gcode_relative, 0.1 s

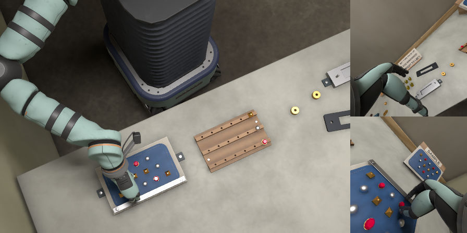R 547 -411 40, 1 0 -100, 99 -16 1, 10, tips 13 23 104, 13 56 106, 5 36 62. L 494 264 295, 0 0 -100, -100 0 0, 81, tips 13 10 103, 18 -89 104, 3 -90 105. Base. Camera 702 -375 1265, -21 13 -97, 54 84 0

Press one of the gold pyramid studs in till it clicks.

T1 G91 G1 X-1.7 Y-3.6 Z7.6 A-0.2 B-2.1 C0.3 S10.5
